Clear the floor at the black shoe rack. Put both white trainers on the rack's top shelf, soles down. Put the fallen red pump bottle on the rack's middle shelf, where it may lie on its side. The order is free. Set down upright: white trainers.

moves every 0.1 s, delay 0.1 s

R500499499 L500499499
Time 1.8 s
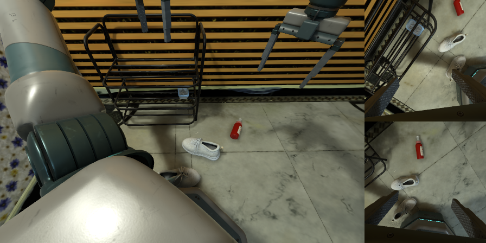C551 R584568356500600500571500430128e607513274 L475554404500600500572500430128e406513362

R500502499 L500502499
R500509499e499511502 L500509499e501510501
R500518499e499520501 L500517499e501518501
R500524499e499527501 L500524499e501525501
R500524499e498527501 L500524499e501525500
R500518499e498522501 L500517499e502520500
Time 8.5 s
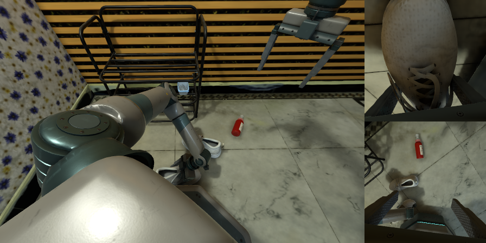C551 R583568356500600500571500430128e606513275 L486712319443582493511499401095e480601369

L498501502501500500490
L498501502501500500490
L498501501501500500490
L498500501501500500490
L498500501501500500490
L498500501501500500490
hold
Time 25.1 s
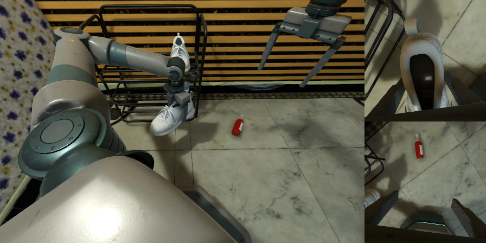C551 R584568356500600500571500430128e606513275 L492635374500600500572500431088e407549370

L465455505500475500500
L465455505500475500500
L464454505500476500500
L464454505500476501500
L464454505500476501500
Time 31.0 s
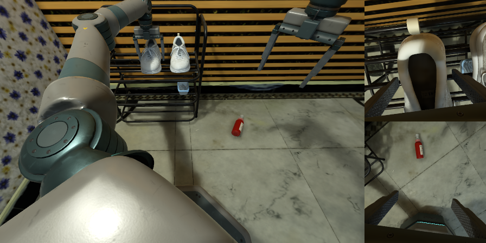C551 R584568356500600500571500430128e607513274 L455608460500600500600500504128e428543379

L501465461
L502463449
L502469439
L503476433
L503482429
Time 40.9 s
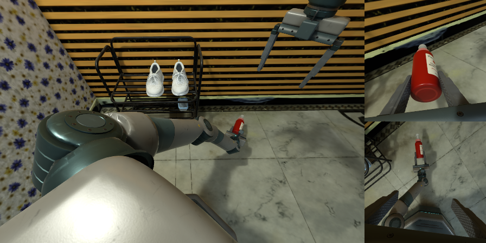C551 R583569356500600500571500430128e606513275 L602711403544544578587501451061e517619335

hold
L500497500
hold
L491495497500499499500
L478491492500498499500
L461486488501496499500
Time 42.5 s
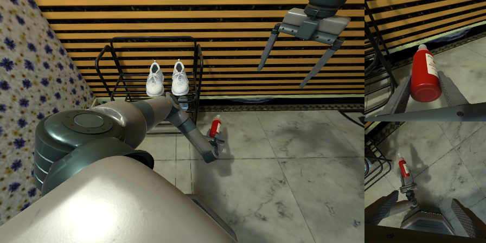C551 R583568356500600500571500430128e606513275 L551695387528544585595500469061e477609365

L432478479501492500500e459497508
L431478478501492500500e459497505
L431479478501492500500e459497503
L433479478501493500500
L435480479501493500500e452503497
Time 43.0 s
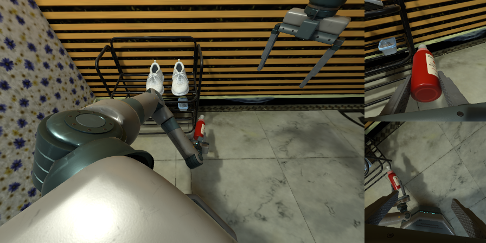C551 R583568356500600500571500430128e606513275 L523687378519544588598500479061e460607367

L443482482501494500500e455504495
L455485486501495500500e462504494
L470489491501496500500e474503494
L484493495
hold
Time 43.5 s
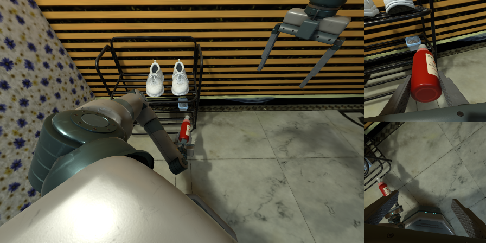C551 R584568356500600500571500430128e607513275 L503681372512544589599500487061e445608365

hold
hold
L500499499
hold
L500500499
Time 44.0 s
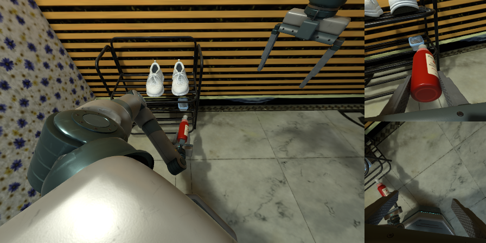C551 R584568356500600500571500430128e606513275 L502681372511544589599500488061e445608365

L500500499
hold
hold
hold
L490499512501499500500
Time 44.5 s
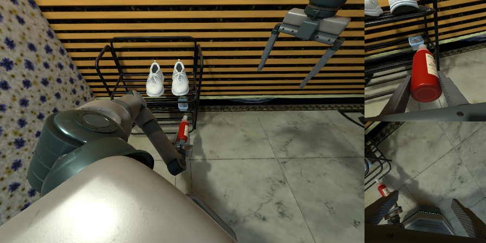C551 R584568356500600500571500430128e606513275 L502681372511544589599500488061e445609365

L479500526501498500500
L467502542501496500500e468475509
L460502551501495500500e465470509
L456502557501495500500e465468508
L455502559500495500500e466469506
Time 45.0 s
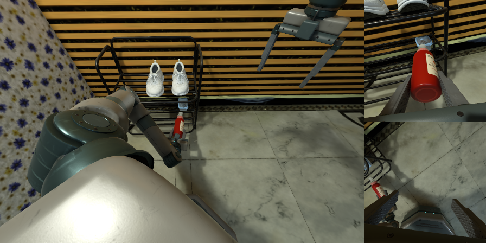C551 R584568356500600500571500430128e607513274 L491683386507544590600500492061e433600368

L457502560500495500500e469470505
L460502561500495500500e474474503
L464502564501496500500e479478502
L466502565501496500500e484481502
L470502564500497500500e489484502
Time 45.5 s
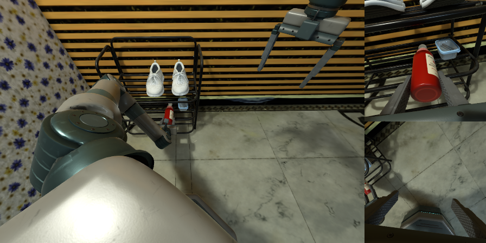C551 R584568356500600500571500430128e607513274 L475685412502544590600500498061e422589369

L473502563500497500500e495488503
L478503558500497500500
L481505551
L487507542501498500500
L491509533
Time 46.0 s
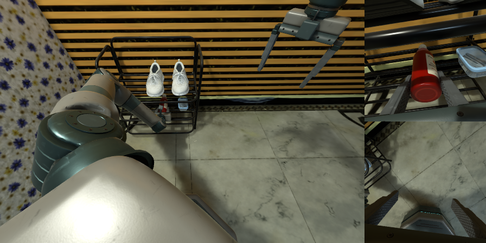C551 R584568356500600500571500430128e607513274 L465687437498544590600500502061e421585370

L495510523
L497509515
L499506508
L500502503
hold
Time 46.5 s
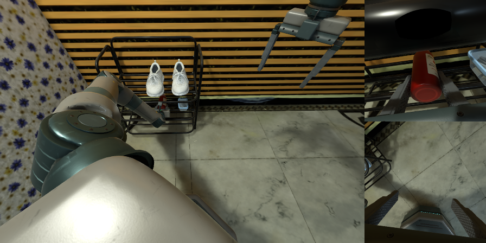C551 R584568356500600500571500430128e607513274 L463691445497543590600500503061e424588370

hold
L500499499500500500540
L500499499500500500540
L500498500500500500538
hold
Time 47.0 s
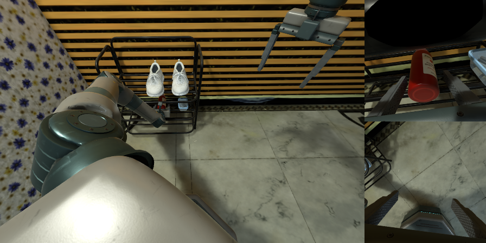C551 R584568356500600500571500430128e607513274 L463691445497544590600500503102e424588370

hold
hold
hold
hold
hold
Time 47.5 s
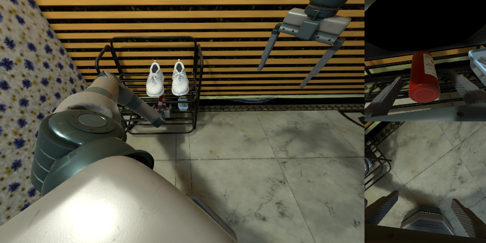C551 R584568356500600500571500430128e607513274 L463691445497544590600500503110e424588370

hold
hold
L500497500
hold
hold
hold
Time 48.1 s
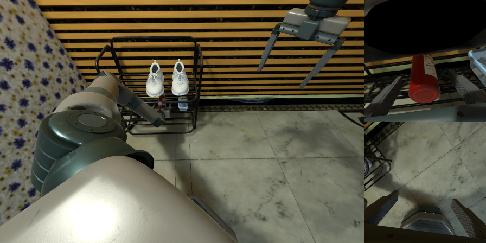C551 R584568356500600500571500430128e607513274 L463691446497544590600500503110e424588370

L500494484
L501489467e491493499
L502485448e488492498
L503484437e488494497
L502485431
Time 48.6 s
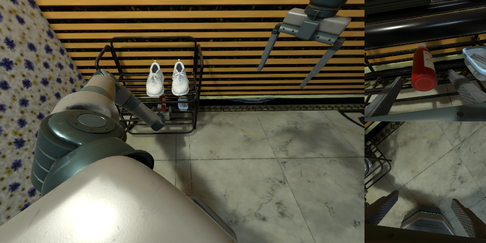C551 R584568356500600500571500430128e607513274 L463687432497544590600500503110e420585369

L502488428
L502489427
L503490427e500514494
L503490429e504516495
L503491432e507519495
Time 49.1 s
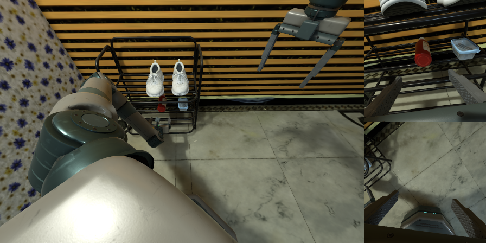C551 R584568356500600500571500430128e607513274 L464683402497544590600500503110e417589367

L502492444
L501495458
L501496475
hold
L500498496
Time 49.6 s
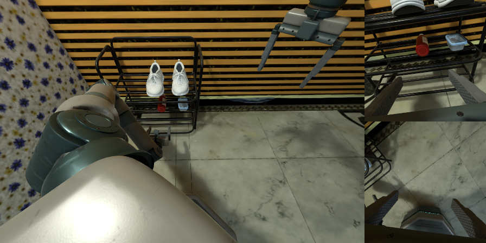C551 R584568356500600500571500430128e607513275 L465681385497544590600500503110e419594365

hold
hold
hold
hold
hold
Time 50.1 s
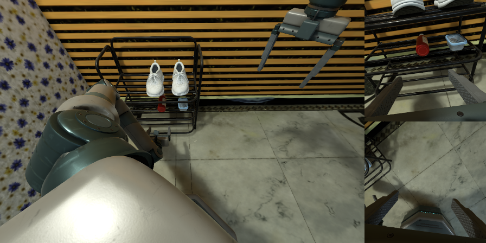C551 R584568356500600500571500430128e607513275 L465681385497544590600500503110e419594365

hold
hold
hold
hold
hold
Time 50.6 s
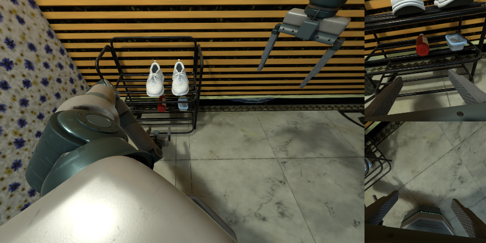C551 R584568356500600500571500430128e607513275 L465681385497544590600500503110e419594365

done
